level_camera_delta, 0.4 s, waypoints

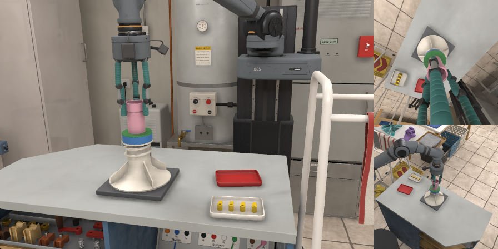R -148 208 893, 0 100 0, -88 0 47, 53. Camera 436, -1 28 96, 100 2 0

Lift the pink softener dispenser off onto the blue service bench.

R500498500500500500494
